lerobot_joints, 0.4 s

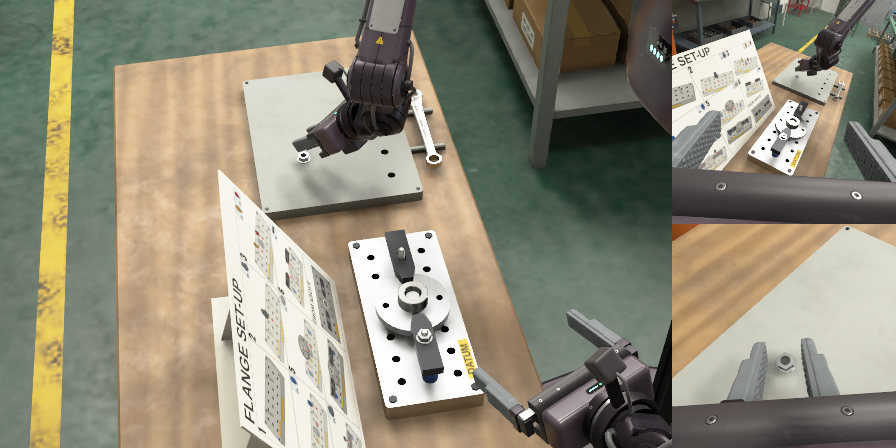R joints 95 46 -146 99 -58 -51 26, 476 -457 53, 41 -65 -64, -84 -54 0, 30. L joints 44 75 -37 90 -66 58 -140, 492 272 340, 11 -95 -28, -98 -15 13, 110. Torso joints 842. Base. Camera 901 826 1208, -24 -66 -71, -93 38 -4
{"right_j1.pos": 95.0, "right_j2.pos": 46.3, "right_j3.pos": -145.7, "right_j4.pos": 98.6, "right_j5.pos": -57.5, "right_j6.pos": -50.5, "right_j7.pos": 26.0, "right_grip.pos": 27, "left_j1.pos": 44.2, "left_j2.pos": 75.0, "left_j3.pos": -37.4, "left_j4.pos": 89.6, "left_j5.pos": -65.7, "left_j6.pos": 58.2, "left_j7.pos": -139.7, "left_grip.pos": 100, "t1.pos": 842.1, "forward.pos": 0.0, "left.pos": 0.0, "turn_left.pos": 0.0}

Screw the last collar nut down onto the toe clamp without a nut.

{"right_j1.pos": 90.1, "right_j2.pos": 47.1, "right_j3.pos": -142.6, "right_j4.pos": 94.3, "right_j5.pos": -53.4, "right_j6.pos": -51.6, "right_j7.pos": 21.1, "right_grip.pos": 27, "left_j1.pos": 44.3, "left_j2.pos": 75.0, "left_j3.pos": -37.4, "left_j4.pos": 89.6, "left_j5.pos": -65.8, "left_j6.pos": 58.2, "left_j7.pos": -139.6, "left_grip.pos": 100, "t1.pos": 841.0, "forward.pos": 0.0, "left.pos": 0.0, "turn_left.pos": 0.0}
